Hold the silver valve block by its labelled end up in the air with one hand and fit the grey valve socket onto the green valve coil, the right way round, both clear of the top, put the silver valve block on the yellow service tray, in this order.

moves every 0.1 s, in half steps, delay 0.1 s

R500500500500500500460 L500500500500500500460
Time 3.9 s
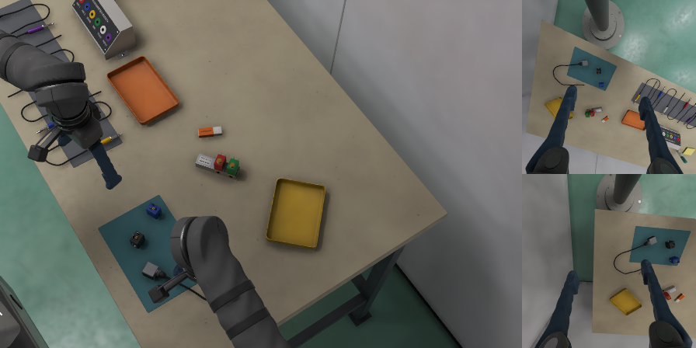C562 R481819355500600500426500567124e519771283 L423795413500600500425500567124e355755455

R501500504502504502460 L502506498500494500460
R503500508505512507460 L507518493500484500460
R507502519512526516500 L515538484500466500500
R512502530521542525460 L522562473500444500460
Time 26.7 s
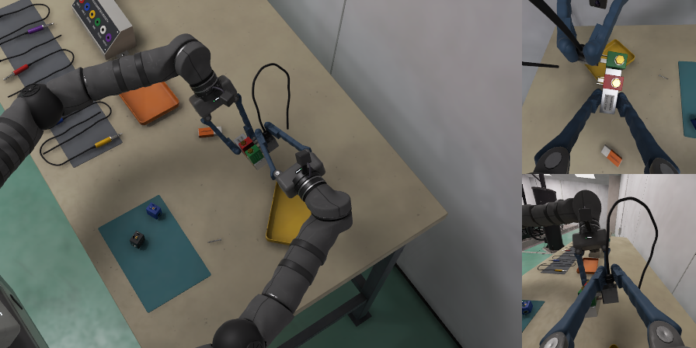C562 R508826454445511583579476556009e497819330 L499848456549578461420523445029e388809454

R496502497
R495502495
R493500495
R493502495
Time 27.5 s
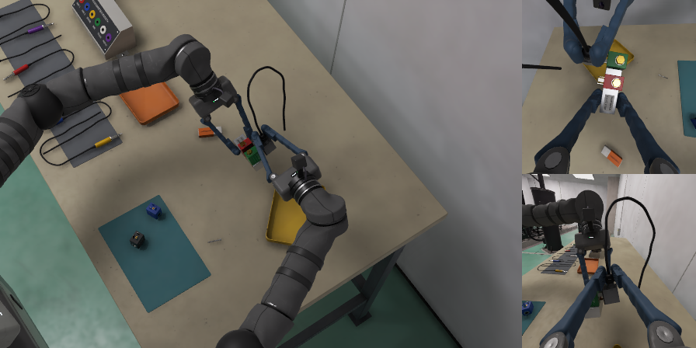C562 R506826452447510584581475554009e498824326 L498848455549578461419524446029e388809455

R489504492499504504500
hold
R494502497
R498500502498496502500 L503496507
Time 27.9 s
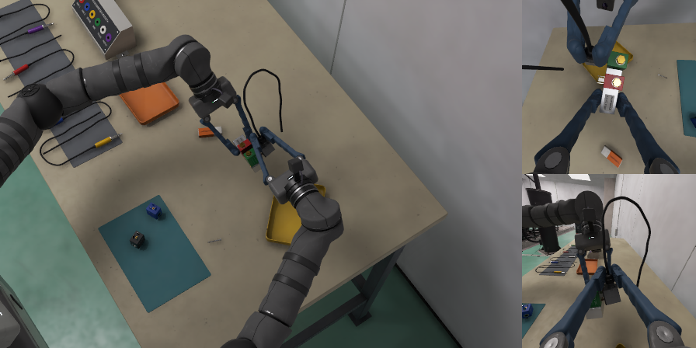C562 R505827451449510586582476552009e498829323 L498849455549578461419524447029e388809455

R503500507498494500500
R505498509498492500500
R507498507498494498500
hold
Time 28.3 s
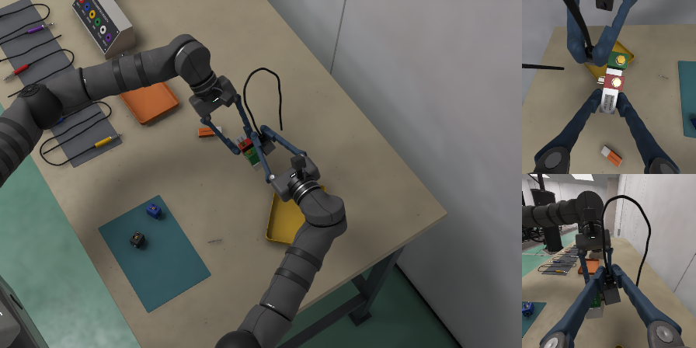C562 R506827452446510584580476555009e497825326 L498848456549578461420523445029e388809455

R504498503
hold
hold
hold
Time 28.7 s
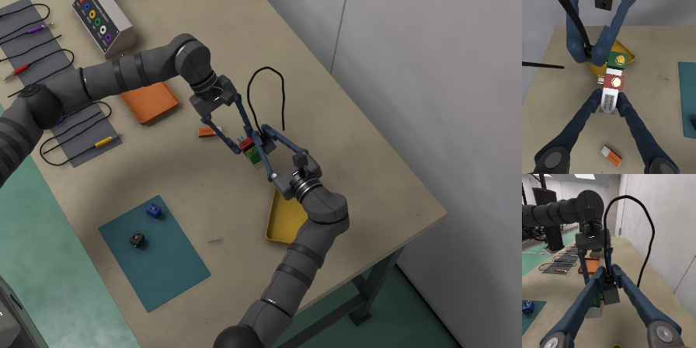C562 R507826453446511583580476555008e497823328 L499848456549578461420523444029e388809454

hold
hold
hold
hold
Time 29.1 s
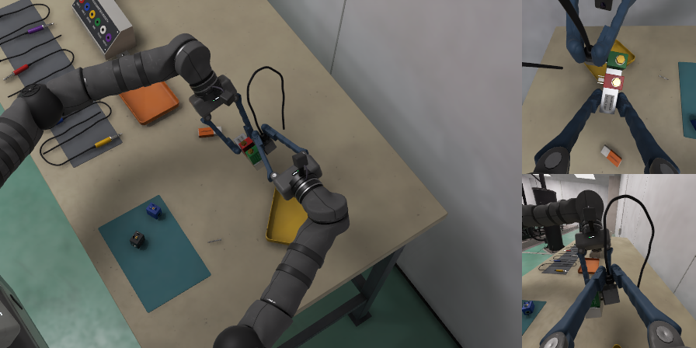C562 R507826453446511583580476555008e497823328 L499848456549578461420523444029e388809454

R500498500502500500519
hold
hold
hold
R500500500
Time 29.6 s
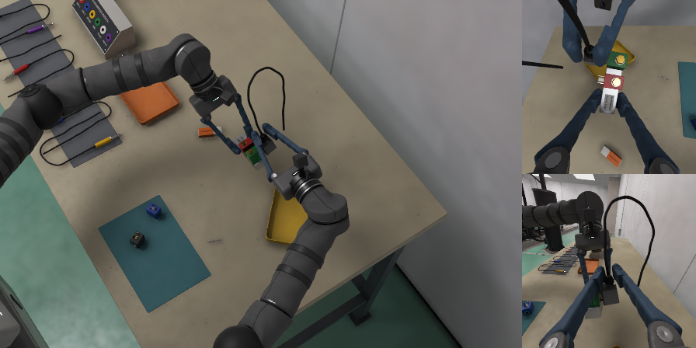C562 R507826453446510583580476555024e497823328 L499848456549578461420523445029e388809454

hold
R500500500
R496492501
R494488501
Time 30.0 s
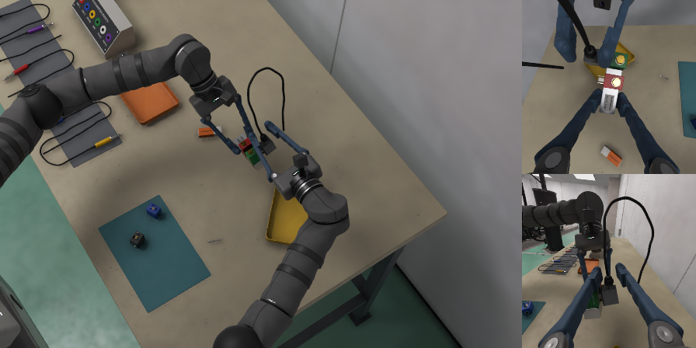C562 R507826453446510583580476555027e497823328 L499848456549578461420523445029e388809454

R492490499
R493498493498500500540
R488506484500500500540
R485508478500500500540
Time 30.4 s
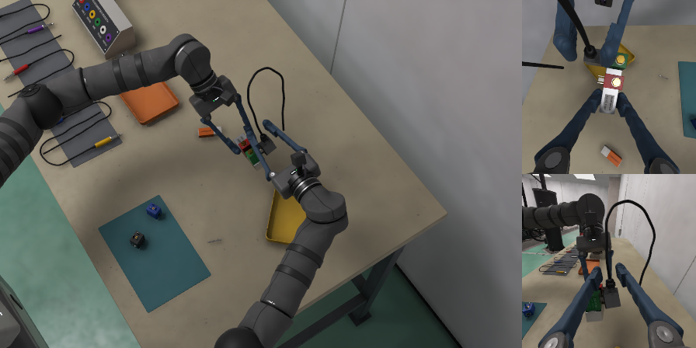C562 R505825452446511583580476555027e497823327 L499848456549578461420523445029e388809454

R483510475500500500540
R487508478500500500533
R490506486
hold
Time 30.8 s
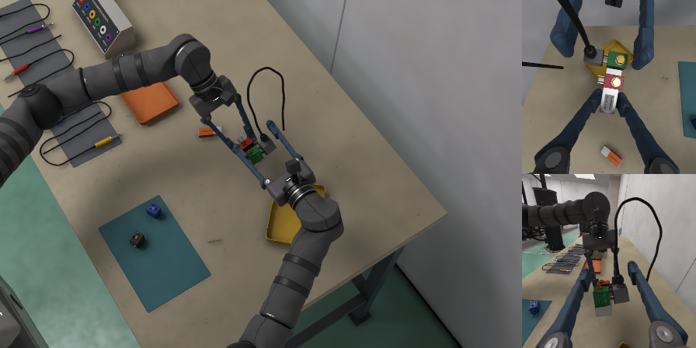C562 R503826449446511583580476555084e499829322 L499848456549578461420523445029e388809454

hold
R500504498
R505514497
R511526494
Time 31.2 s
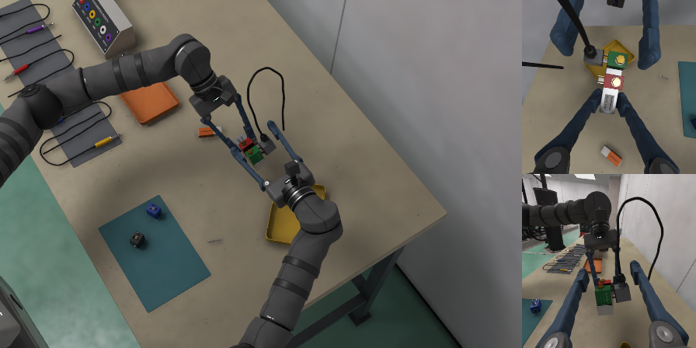C562 R503827448446511583580475555084e499830321 L499848456549578461420523445029e388809454

R515536492
R515540492
R513536494
R509526495
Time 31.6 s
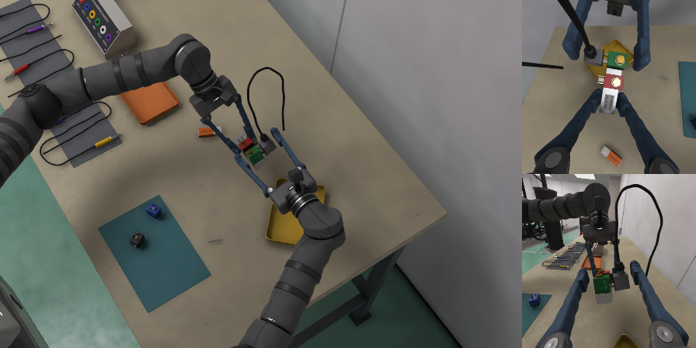C562 R505833447446511583580476555084e498831321 L499848456549578461420523445029e388809454

hold
hold
hold
R500500500500500500460
R500500500500500500460
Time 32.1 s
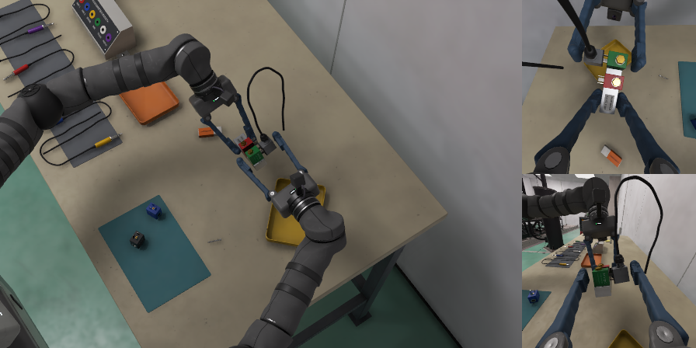C562 R506835446446511583580476555084e498831321 L499848456549578461420523445029e388809454

R500500500500500500460
R500500500500500500460
R498500500500500500460
R500500500500500500460
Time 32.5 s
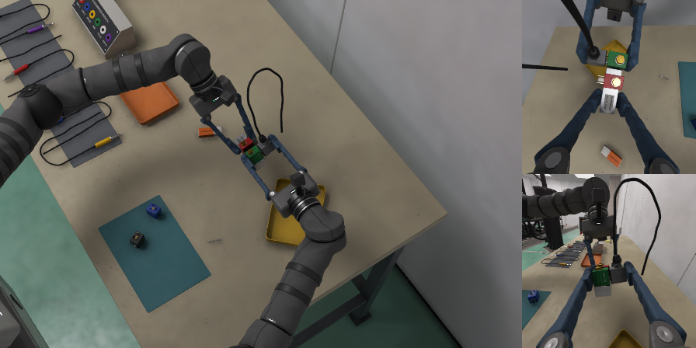C562 R506835447446511583580476555058e498831321 L499848456550578461420523444029e388809454

R500500498500498500460
R500500500500498500460
R500498500500498498460
hold
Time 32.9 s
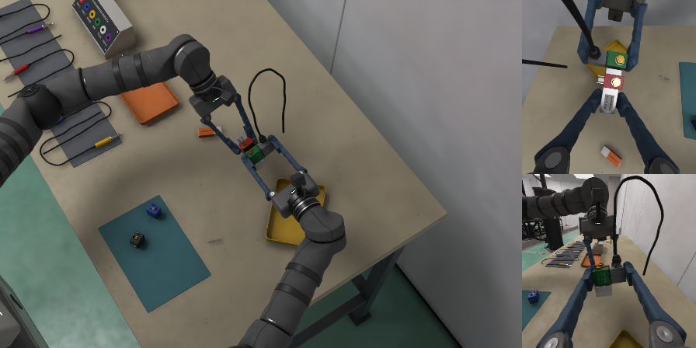C562 R506835447446510583580476555058e498831321 L499848456550578462421523444029e388809455

hold
hold
hold
hold
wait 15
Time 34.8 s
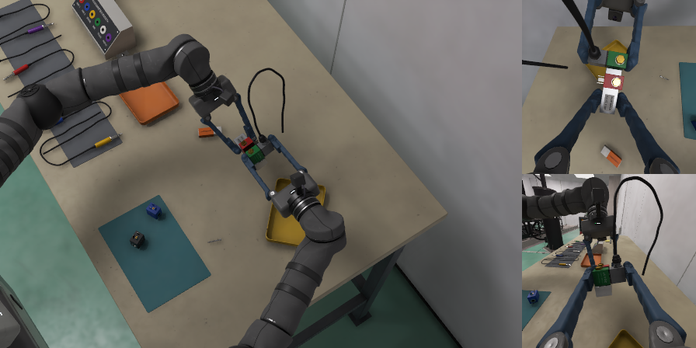C562 R506835447446511583580476555057e498831321 L499848456550578461421523444029e388809455

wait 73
R498500498500498500514
hold
hold
L500498500500504500500
hold
R500500500
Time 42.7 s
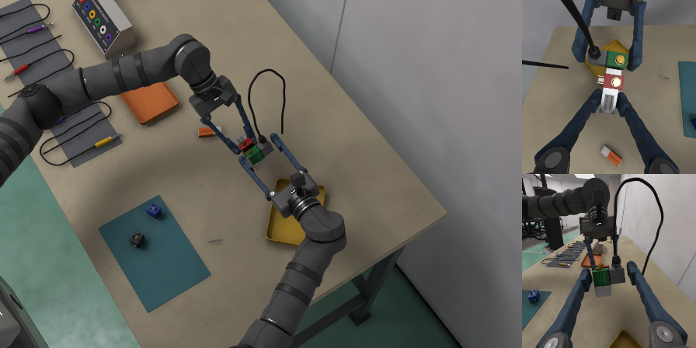C562 R506835446446511583580476555072e498831321 L499848456549578461420523445029e388809454

R498492502 L500498500
R491478505
R487464508
R484454510
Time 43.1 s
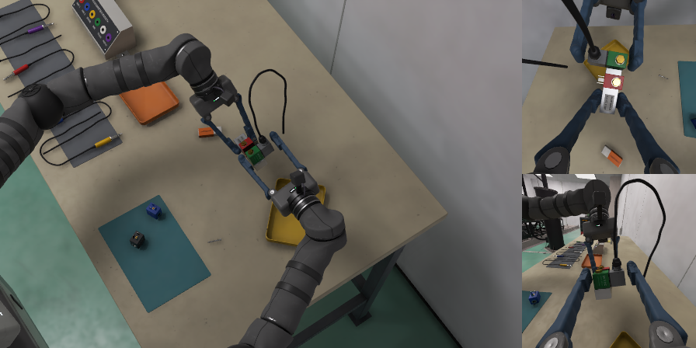C562 R505832447445511583579476556072e498830321 L499848456549578461419523445029e388809454

R488460512
R494472513
R502486514500500500460
R510492518500500500460
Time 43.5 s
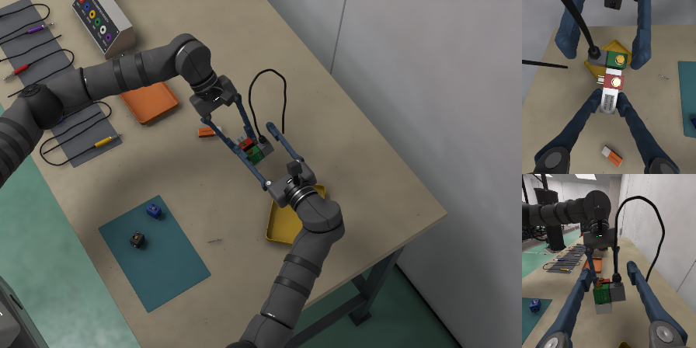C562 R503827449445511583579476556072e499829322 L499848456549578461420523445029e388809454

R512498516500502500460
R509506509
R506508503500502500463
hold
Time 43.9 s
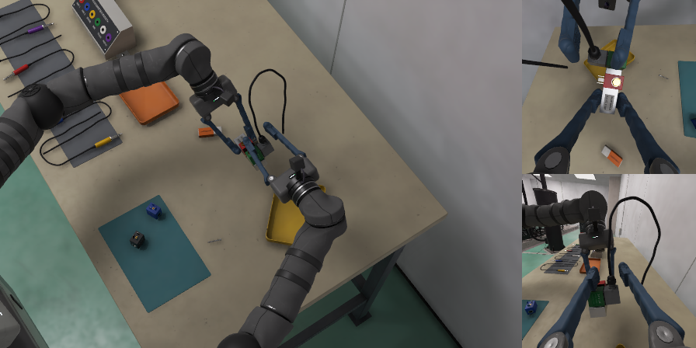C562 R505827451446511583580476555028e498826325 L499848456549578461420523445029e388809454

R502502500500500500500
R500500500
R500500500500500500472
hold
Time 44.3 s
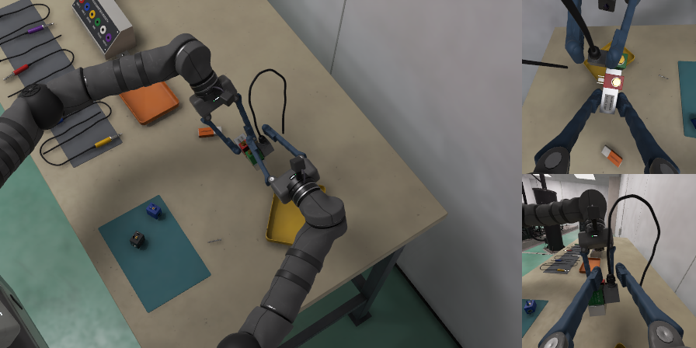C562 R505827451446511583580476555013e498826325 L499848456549578461419523445029e388809454

hold
L500498502498498500500
R500500500
R502500500
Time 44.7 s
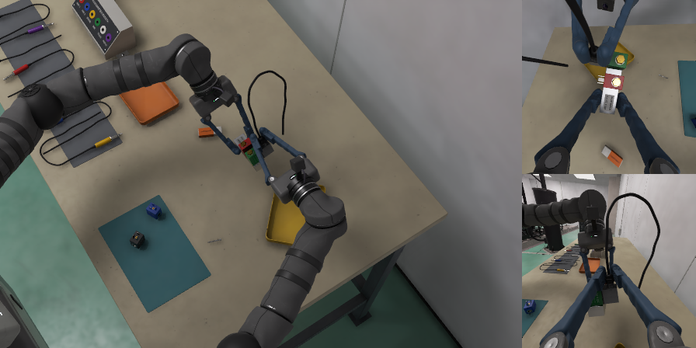C562 R505827451446511583580476555009e498826325 L499849456549578461419523446029e388809454

R506498503
R506498503
R506498503
hold
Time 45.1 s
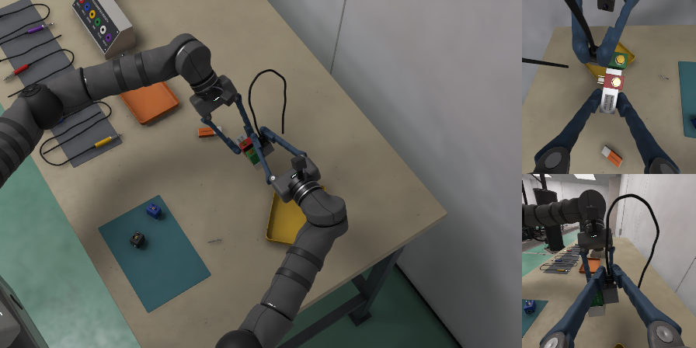C562 R506827452445511583580476556009e498825327 L499848456549578461420523445029e388809454

hold
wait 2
R498500498
R495502493500500498521
hold
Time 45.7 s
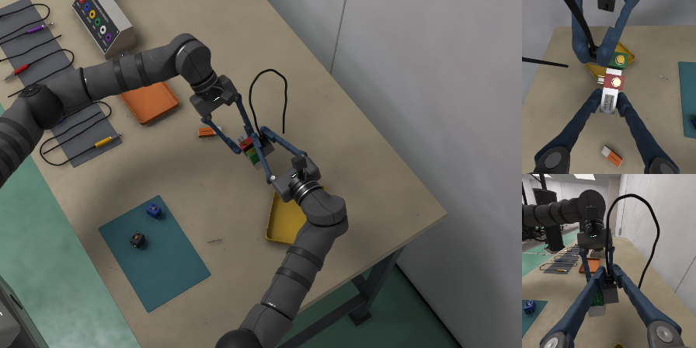C562 R506827452446511583580476555009e498824327 L499848456549578461420523445029e388809454

L498498500
hold
hold
hold
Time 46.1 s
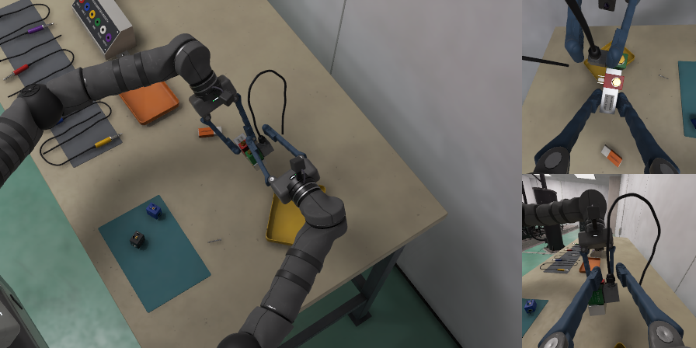C562 R505828451446511583580476555030e498826325 L498848456549578461420523445029e388809454

hold
R505498493
R513496482
R526494461
R535492442 L500498498500498500500
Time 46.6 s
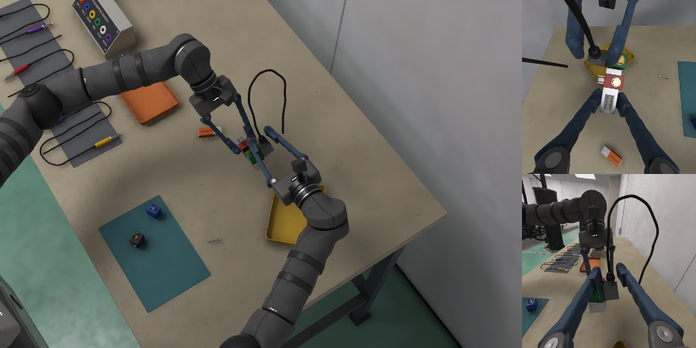C562 R507827449446511583580476555030e499826324 L499848456549578461420523445029e388809454

R546486424 L505500495499492504500
R548480408 L510502489497484510500
R550470394 L519506479493470517500
R549462384 L529510468490456525500
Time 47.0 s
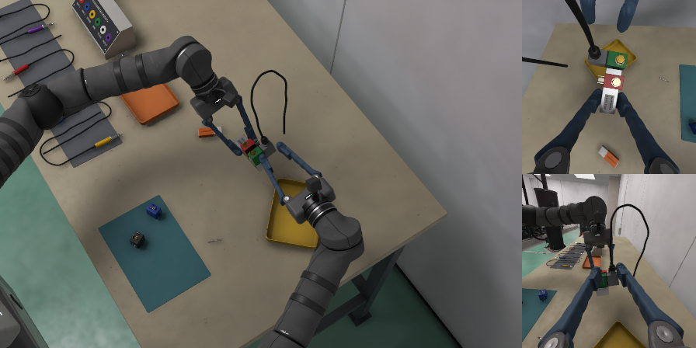C562 R514825436446511583580476555030e504828314 L500849455549579463422520440029e388809454

R548458380 L536512459489444531500
R547458375 L541512457489438533500e548496479
R547456375e524498406 L541512456491434531500e552496473
R547454375 L541512456492430529500
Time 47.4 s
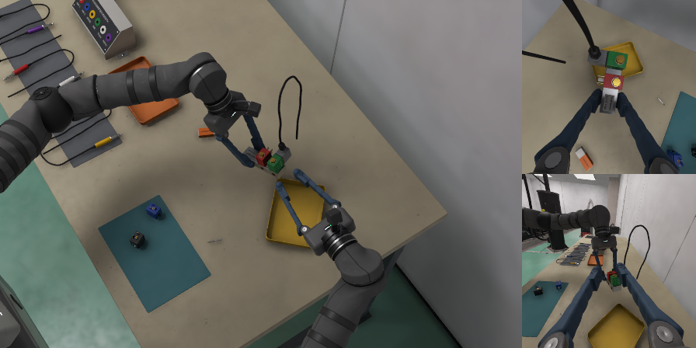C562 R522818416446511584580476555030e510829297 L506851448544586474444503417029e394808452

R547456375 L541512454492428527500
R547454375 L541514456492428525500
R546456379 L541514456495428521500
R543460389 L541512456497428520500
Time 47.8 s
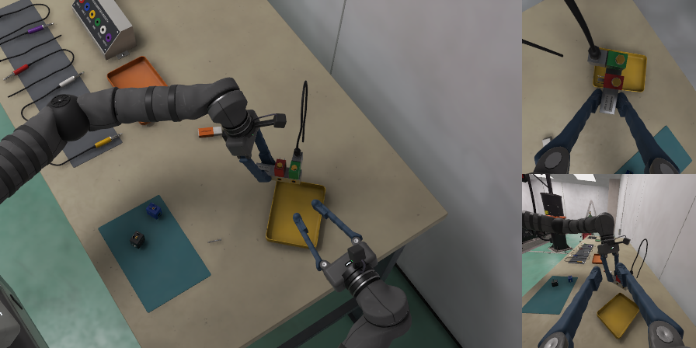C562 R531810394446511583580476555030e513827281 L513854441537592487483493402029e404807447

R533468412 L541514456498426516500
R523478439 L541512456500426514500
R511488467 L541512454500424512500
L541512454502424510500e571476432
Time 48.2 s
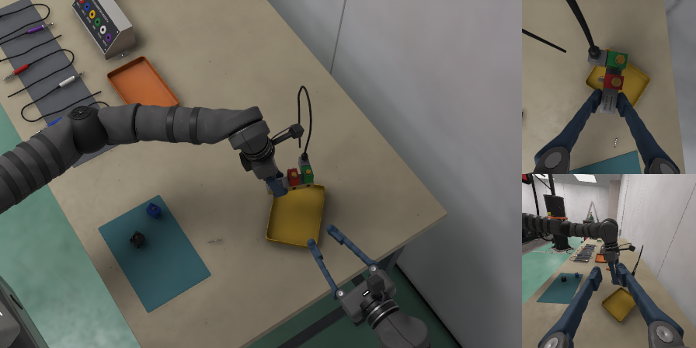C562 R536805380446511583580476555030e515823270 L520857433530595501528492404029e416805438

L541512454505424507500e569468427
L541512456507426505500e568468421
L536520459506432501500e563474418
L532528464506440499500e555488417
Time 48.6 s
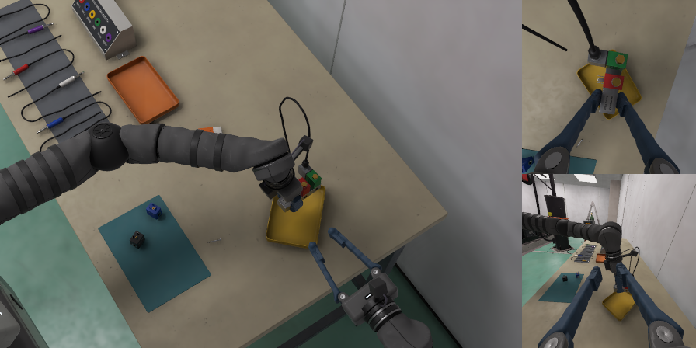C562 R536804379445511583580476555030e515823269 L527859425521597514567496426029e428800426

R500500500 L524544475506458499500e538508435
L514556486504474499500e525518453
L505556493e512520473
L502542498e504514488
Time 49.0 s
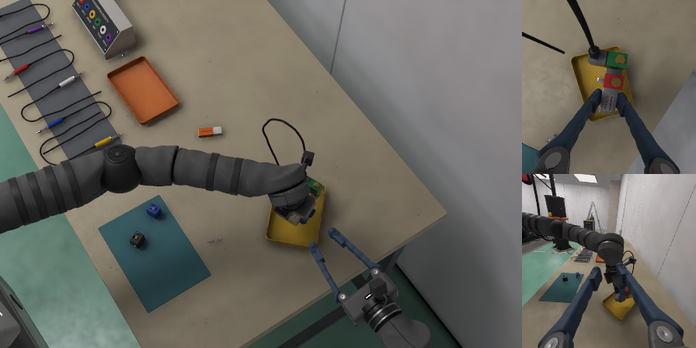C562 R536804379445511583580476555030e515823269 L531867421517596522583498444029e436800413

L500522498e501508496
Le500502500
hold
L500498502
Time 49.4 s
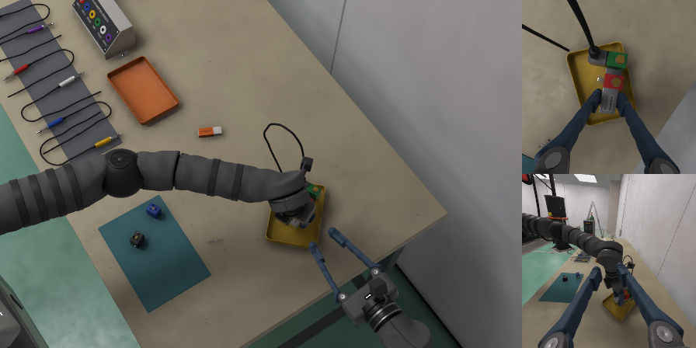C562 R536804379445511583580476555030e515823269 L531872421517596522583498445029e437802412

hold
hold
L500498500502500500500
hold
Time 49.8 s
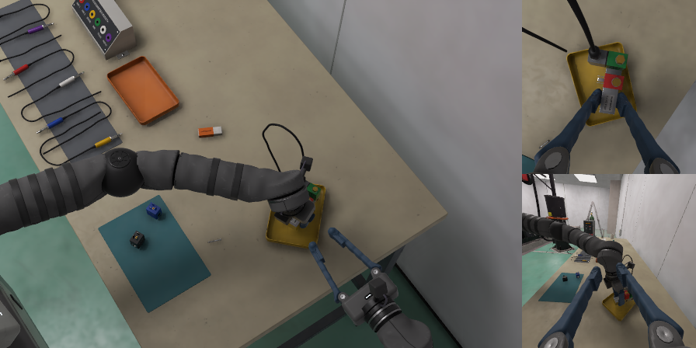C562 R536804379445511583580476555030e515823269 L531872421517596522583498445029e436802412

hold
hold
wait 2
L500504500
L500510500
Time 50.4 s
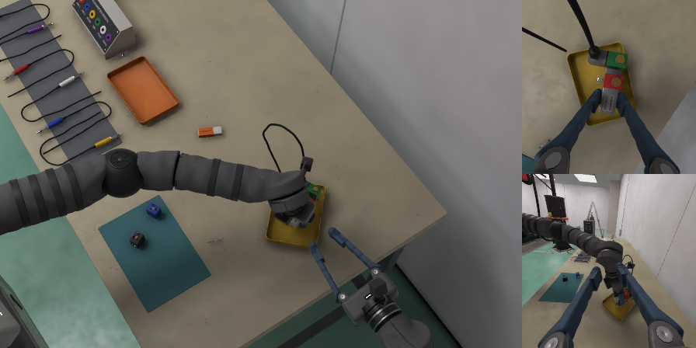C562 R536804379445511583580476555030e515823269 L531872421517596522583498445029e437802412

L502522502
L502530502
L502532502
L502528500502500498500
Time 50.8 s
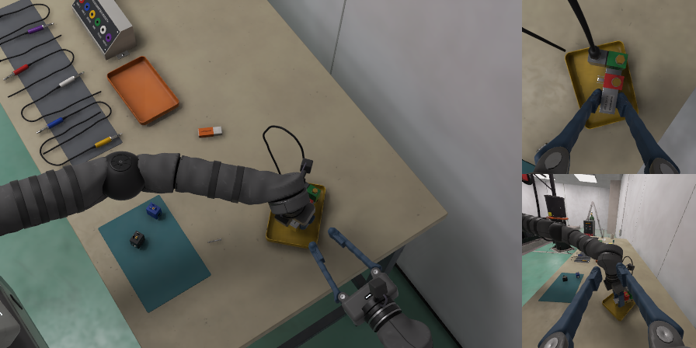C562 R536804379445511583580476555030e515823269 L531876421516596522583498445029e437805410

L502518500
L500510500
L500504500
hold
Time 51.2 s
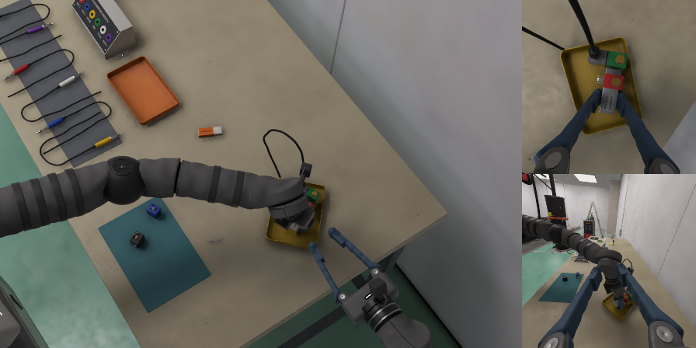C562 R536804379445511583580476555030e515823269 L531879421517596523583498445029e437806410

hold
hold
L500504500498500502517
hold
hold
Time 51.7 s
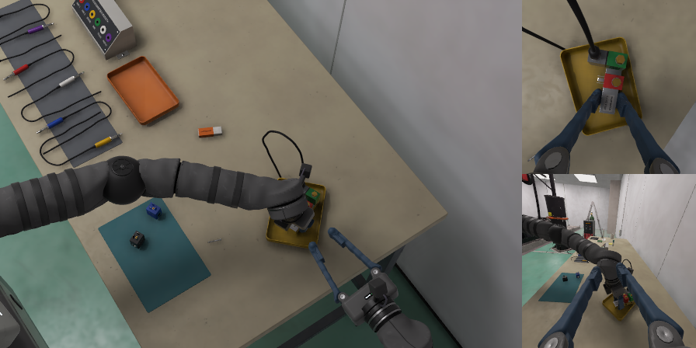C562 R536804379445511583580476555030e515823269 L531879421517596523583499445029e437806410

hold
L500498500
L500490500
L500480500
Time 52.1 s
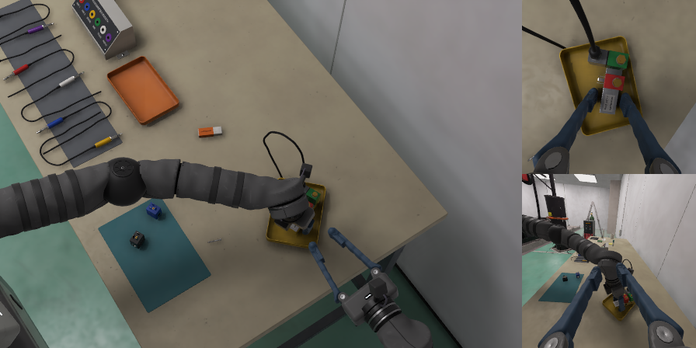C562 R536804379445511583580476555030e515823269 L531879421517596523583499445046e437807409

L498458500
L496438497500500500524
L493414493
L488398488
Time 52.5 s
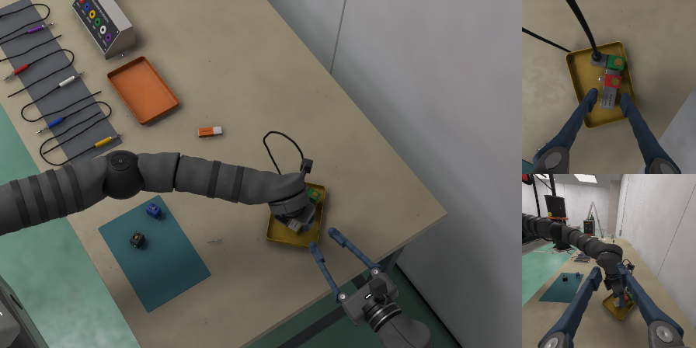C562 R536804379445511583580476555030e515823269 L531872421517596523583498445046e437803411

L484388484
L481388479
L482408483
L488434488
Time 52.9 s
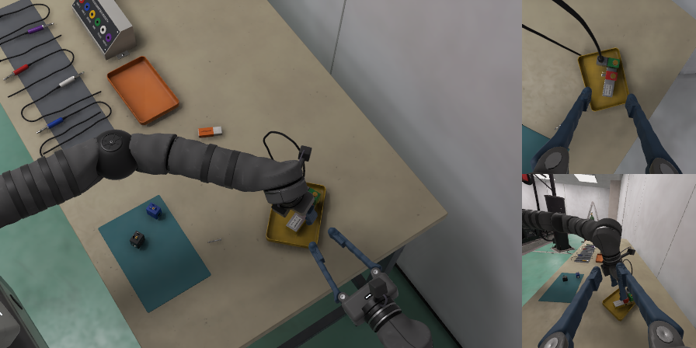C562 R536804379445511583580476555030e515823269 L528853418517596523583498445070e435793417

L493466495
hold
hold
L500500498
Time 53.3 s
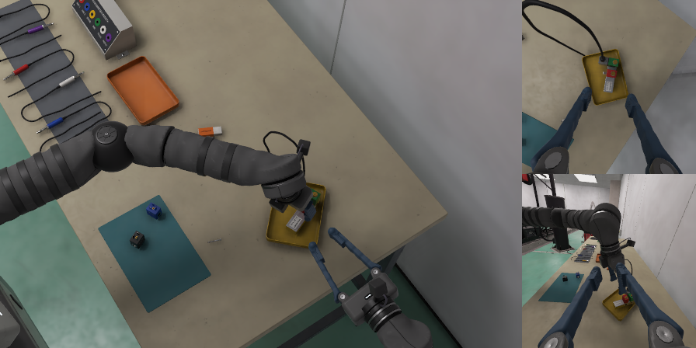C562 R536804379445511583580476555030e515823269 L527847417517596523583498445070e434787418

hold
hold
hold
hold
